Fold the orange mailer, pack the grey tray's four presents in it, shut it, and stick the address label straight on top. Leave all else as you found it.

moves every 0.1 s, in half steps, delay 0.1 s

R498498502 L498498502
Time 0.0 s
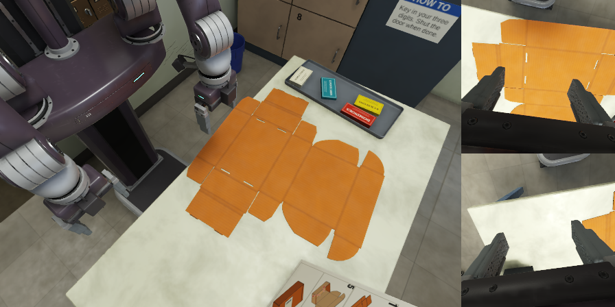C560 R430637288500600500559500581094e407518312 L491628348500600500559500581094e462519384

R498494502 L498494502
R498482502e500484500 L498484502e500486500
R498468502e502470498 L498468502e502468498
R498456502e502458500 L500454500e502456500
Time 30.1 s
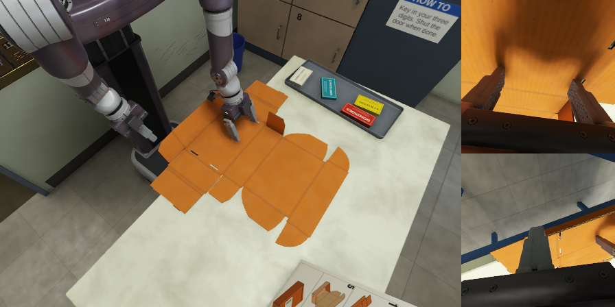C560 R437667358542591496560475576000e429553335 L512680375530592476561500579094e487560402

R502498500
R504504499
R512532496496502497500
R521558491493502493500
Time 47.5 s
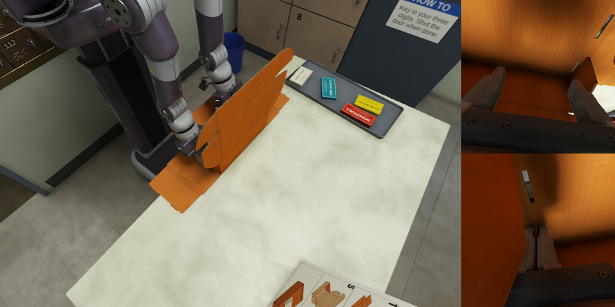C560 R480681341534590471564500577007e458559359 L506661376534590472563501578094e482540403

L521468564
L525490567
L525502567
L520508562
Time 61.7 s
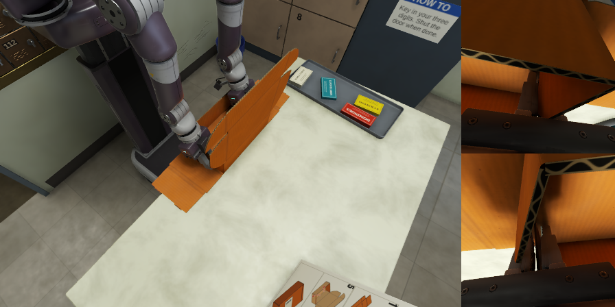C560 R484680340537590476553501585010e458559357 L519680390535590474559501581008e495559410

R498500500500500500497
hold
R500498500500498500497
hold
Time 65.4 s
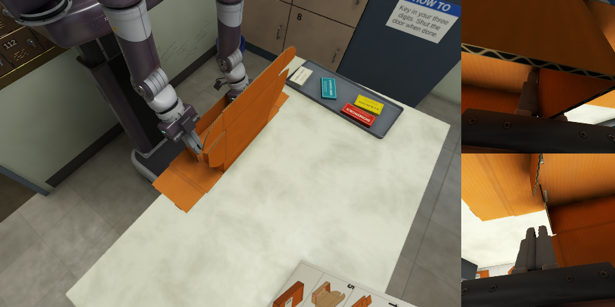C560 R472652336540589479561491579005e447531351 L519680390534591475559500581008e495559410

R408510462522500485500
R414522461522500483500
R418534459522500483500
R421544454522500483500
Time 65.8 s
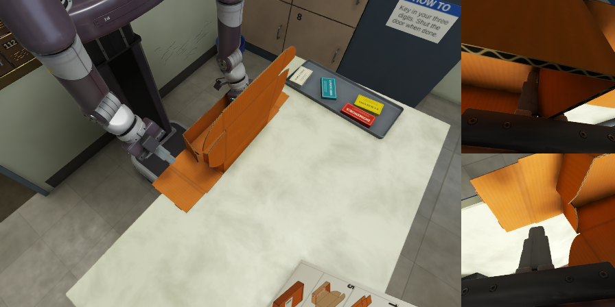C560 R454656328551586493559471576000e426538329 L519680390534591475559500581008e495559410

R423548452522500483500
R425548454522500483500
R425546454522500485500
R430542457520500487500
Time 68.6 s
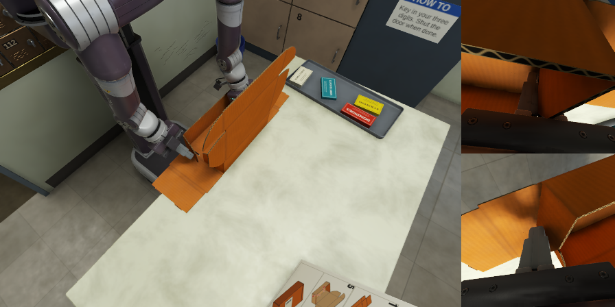C560 R468673346552585496557469576000e445555342 L519680390534591475559500581008e495559410

R517500522
R519500524
R517500522
R510498515
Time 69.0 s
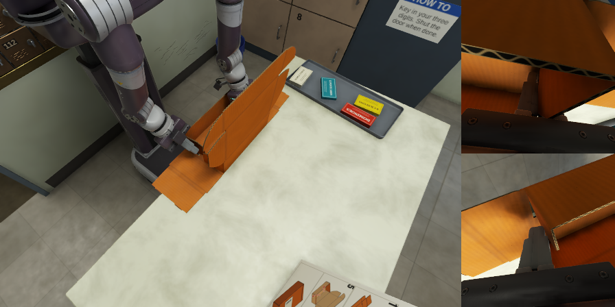C560 R472673351552585496557469576000e449555348 L519680390534591475559500581008e495559410

R500498502
R488500483
R475500467
R468500458
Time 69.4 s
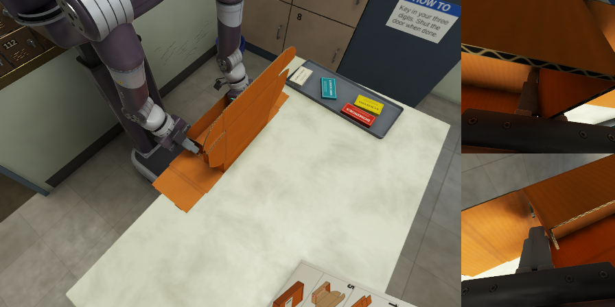C560 R469673348552585496557469576000e446555344 L519680390534591475559500581008e495559410

R464498456
R453494450505500495500
R440488444511500492500
R429486439517500490500
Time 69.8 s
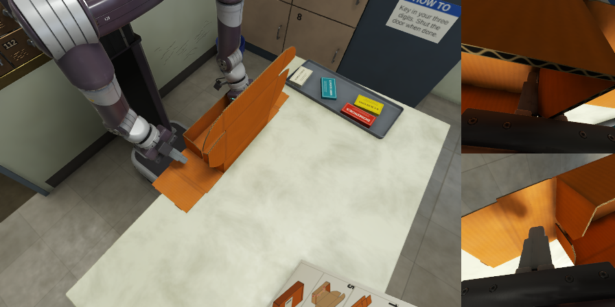C560 R459672337555584500556464575000e432554331 L519680390534591475559500581008e495559410

R427486437518500487500
R425492435515500488500
R424498433513500490500
R424504433513500492500
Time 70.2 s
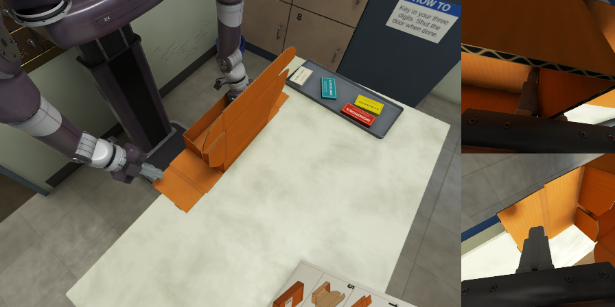C560 R443670323562578509552450569000e407555317 L519680390534591475559500581008e495559410

R429506437511500492500
R454504462
R484500488
hold
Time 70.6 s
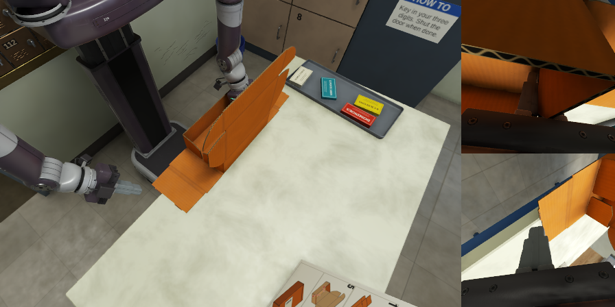C560 R432671315565575513550445567000e394558314 L519680390534591475559500581008e495560410

hold
R504500501
hold
R504522503
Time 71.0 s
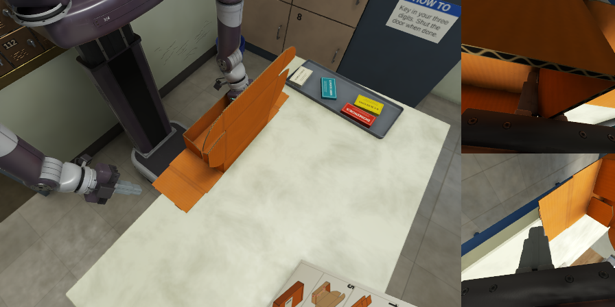C560 R432671315565575512550445567000e395558314 L519680390534591475559500581008e495559410

R505560505500502500500
R510578513
R515566524
R520534532
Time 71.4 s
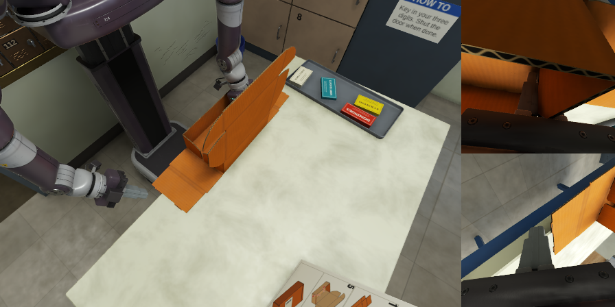C560 R434684317565575513551445566000e396572316 L519680390534591475559500581008e495559410

R522498531498502502500
R522468525
R515448518
R517438520
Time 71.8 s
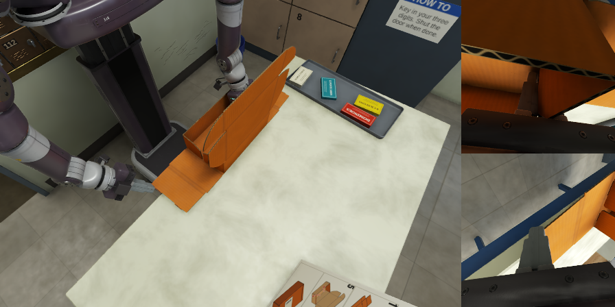C560 R437679321564576510552447566000e400566316 L519680390534591475559500581008e495560410

R525438521
R531442520500498500500
R536446515496498503500
R542448514494500503500
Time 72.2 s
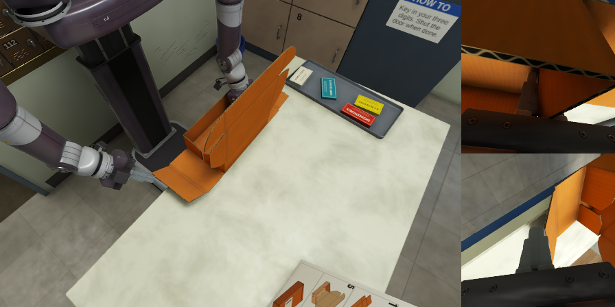C560 R442667324563577510553448568000e406553317 L519680390535591475558500581008e495560410

R545450516494500503500
R547452518496500503500
R547454520497500504500
R549462522495500505500
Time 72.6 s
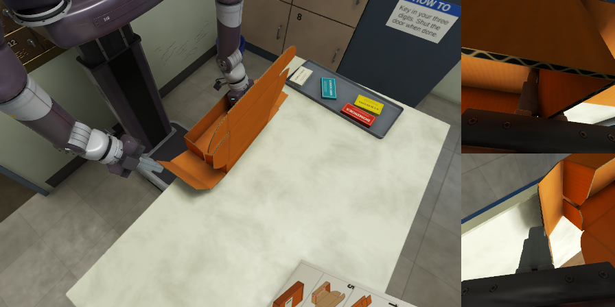C560 R451657327561579506555453569000e417541322 L519680390535591476558500581008e495559410

R552472525493498505500
R556484527493498505500
R558492528493500505500
R560500528493500505500
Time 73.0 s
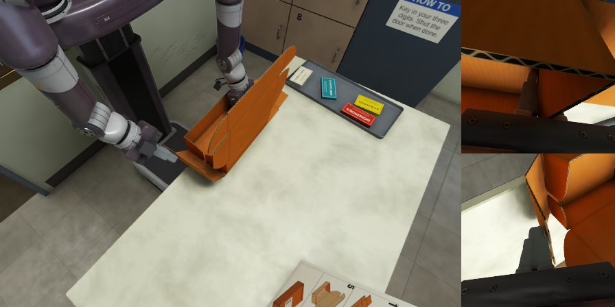C560 R463653333557582502556459572000e430536331 L519680390535591476558500581008e495559410

R560506526491500505500
R560514524491500505500
R558518525491500507500
R545506518491500507500
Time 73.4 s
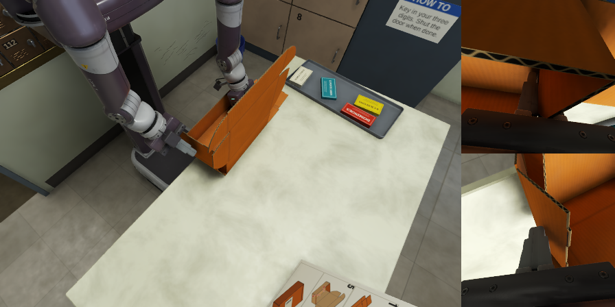C560 R475655338553585497558467574000e443537342 L519680390535591476558500581008e495559410

R526482511491500507500
R513466506491500505500
R509466509489500508500
R514478514489500508500
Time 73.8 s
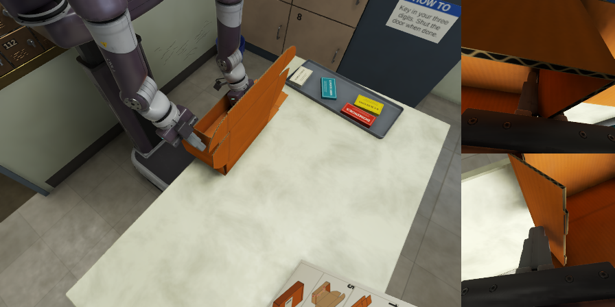C560 R479650340548587490560476576000e447530349 L519680390535591476558500581008e495559410

R521490521489500508500
R522504525485500512527
R519516524482500515500
R512528517483500512540
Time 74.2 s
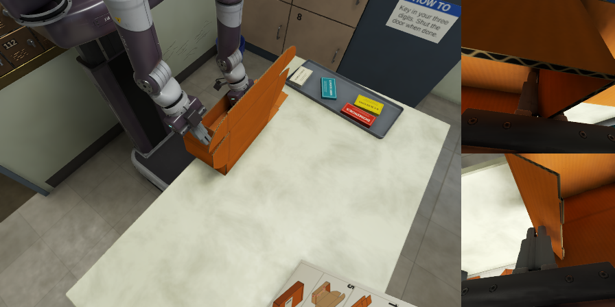C560 R483650344541589481561489578027e453530360 L519680390535591476558500581008e495559410

R505536507485500512533
R498540500489500510535
R497542496493500505500
R497534496
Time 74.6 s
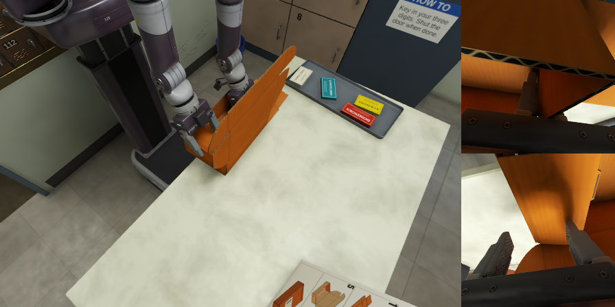C560 R484659345535590473562499579078e457537364 L519680390535591476558500581008e495559410

hold
hold
R498500500
hold
R502508502500498502500
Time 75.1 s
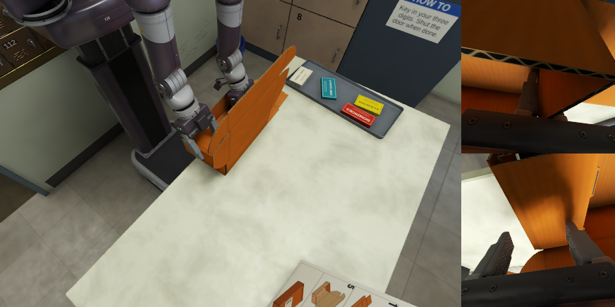C560 R484661344535590473562499579078e458540363 L519680390535591476558500581008e495559410

R511518507500494502500
R517528506500494500495
R514532502
R510534497500498500487
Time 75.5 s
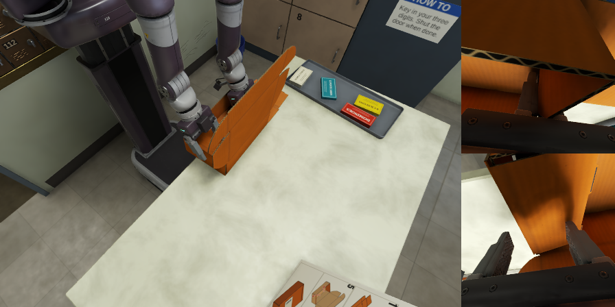C560 R486665345535590475559500581073e459545364 L519680390535591476558500581008e495559410

R505532493
R501534492498500500489e507536491
R499534490e507536489
R497536490500500500491
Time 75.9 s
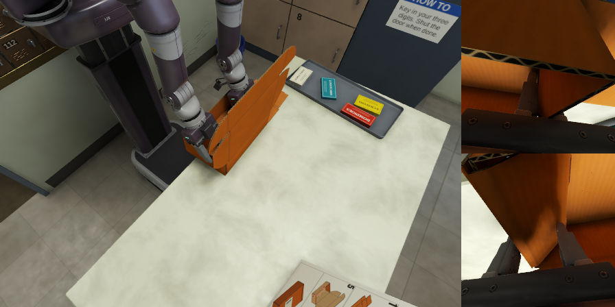C560 R487672344535590474559500581052e460552362 L519680390535591476558500581008e495559410

R495534493
R493528493500500500482
R491514491
R493512491498500502490
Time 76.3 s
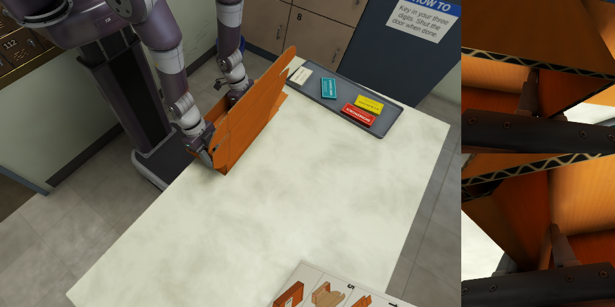C560 R486677342537590476558498581030e459556359 L519680390535591476558500581008e495560410

R490512489496500503490
R490514489496500503490
R493516493495500505490
R496518497493500507503
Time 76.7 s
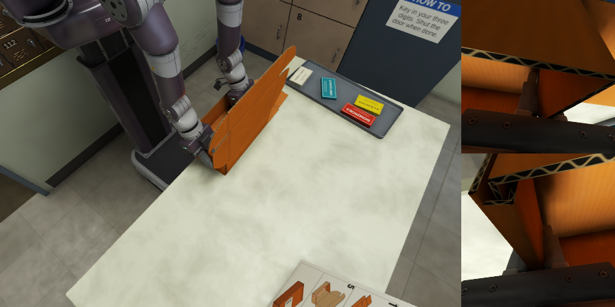C560 R485678340536590474558500581017e459557359 L519680390535591476558500581008e495560410

R493520493493500505500
R493522491
R499512490498500500500
R499512494500500500494
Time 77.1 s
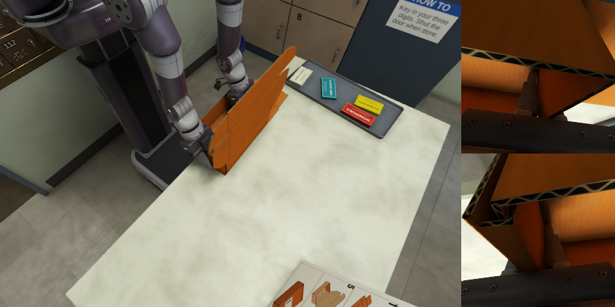C560 R484680340533590471559505581021e460559360 L519680390535591475558500581008e495560410

R501512496503498496500
R504512497505500493491
R506512499503500496500
R504512499501498496500
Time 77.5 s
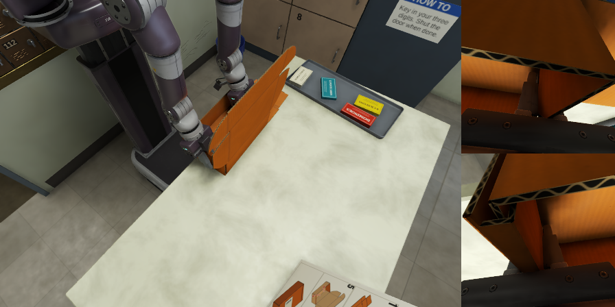C560 R484680341534590474559501581017e459559359 L519680390535591475558500581008e495560410

hold
hold
hold
L496514503500500502522
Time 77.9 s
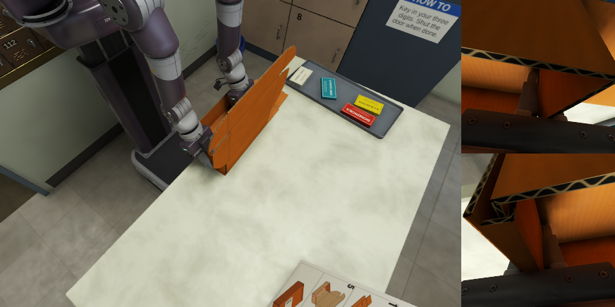C560 R484680341535590475559500581017e459558358 L519680390535591475558500581008e495560410

L496508503
L496502503
L500490502
L503452510498500498500
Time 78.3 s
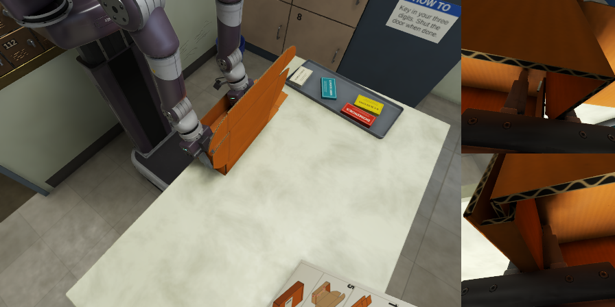C560 R484680341534590475559500581017e459558359 L518680391534591476558500581030e495559410

L506412517497500494500
L502396516
L500396516498500498491
L502416530494500503500
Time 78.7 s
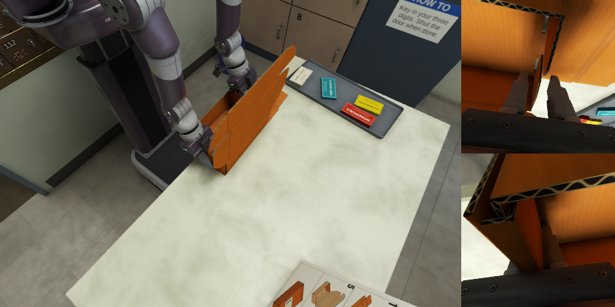C560 R484680341534591475559500581017e459558358 L519662394536590474558500581030e495539414

L507442550491500507478
L514470575483500512500
L518492592480500517493
L519510598478500517500
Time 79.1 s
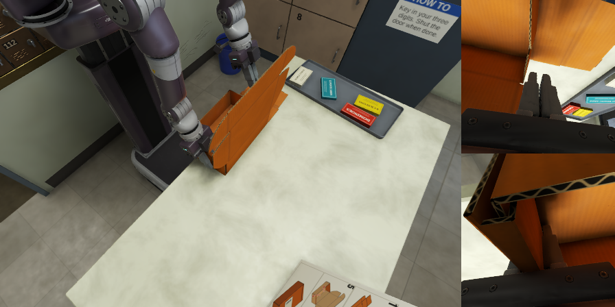C560 R484680341535591475558500581017e459558358 L521651407531589466558511581000e505532431

L519522594476500517500
L520534590476500517500
L522544588478500515500
L522548588478500515500
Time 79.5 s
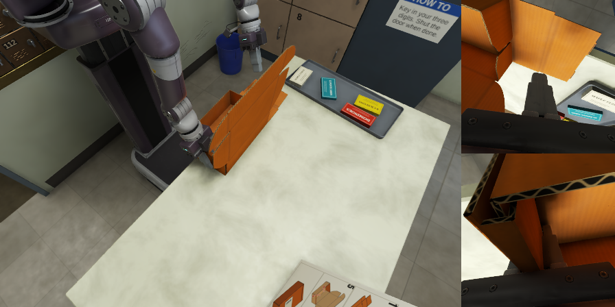C560 R484680341534591475558500581017e459558358 L526657427520585451555532577000e519541459

L520548586478500515500
L520548586480500515500
L519544580482500515500
L511528551489500510500
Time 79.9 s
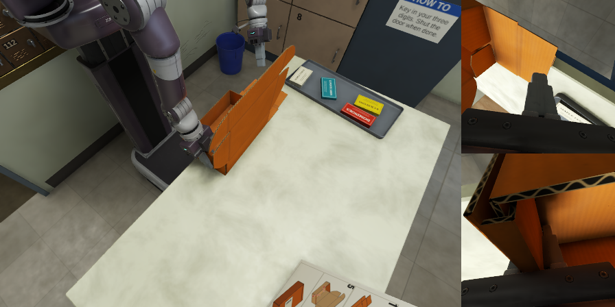C560 R484680341534591475558500581017e459558358 L531668446511578438550550571000e523556485

L500510518
hold
hold
hold
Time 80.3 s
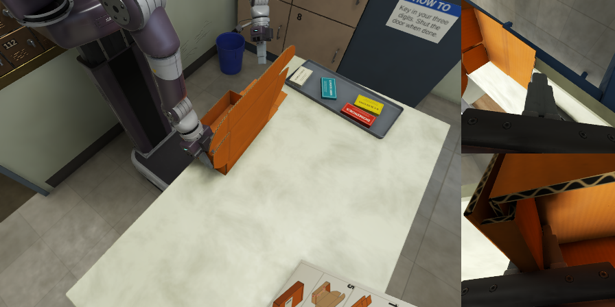C560 R484680341534591476558500581017e459558358 L532670451508576435549553569000e522558488

hold
L506538487500502500500
L509574477
L498576470
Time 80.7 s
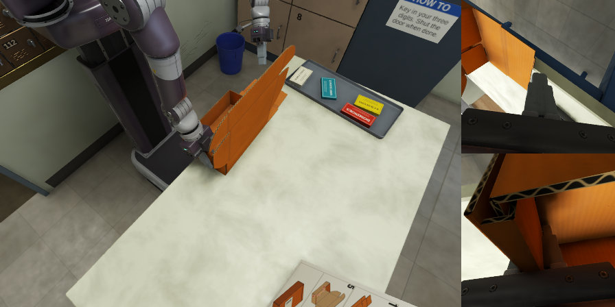C560 R484680341534591476558500581017e459558358 L533675449508576435549554568000e523566485

L484554470
L476518469
L476484469
L483458476
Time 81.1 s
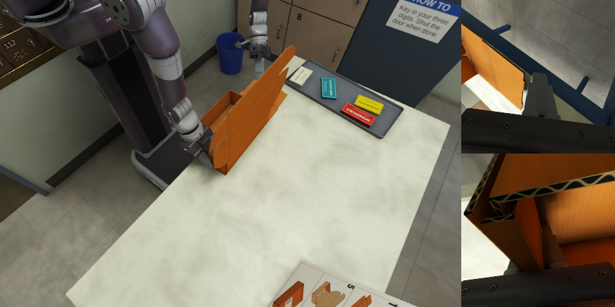C560 R484680341534591476558500581017e459558358 L530684443508576435549554568000e522571480

L489442481
L489438475
L490440467500502500500
L493444461502502498500
